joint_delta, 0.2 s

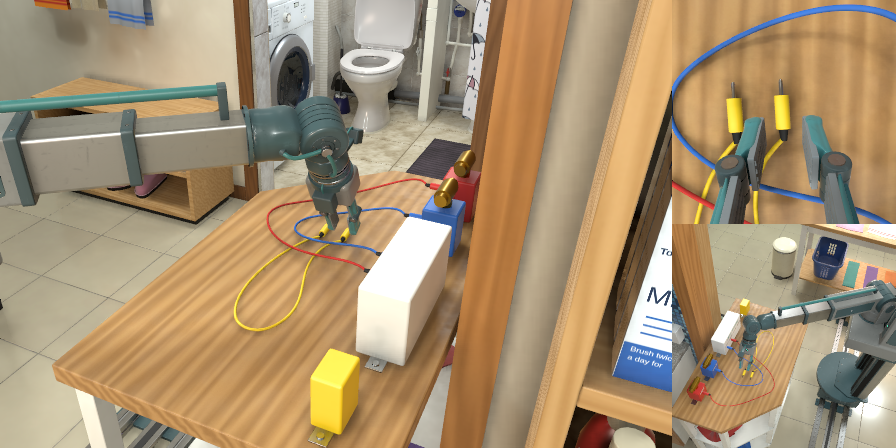R joints -38 91 111 124 22 -76 -57, 596 524 42, -2 44 -90, 100 4 0, 26. Torso joints 603. Base. Camera 946 -308 575, -34 79 -51, 91 41 2

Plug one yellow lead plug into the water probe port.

R493483503503503520491500 B500500500
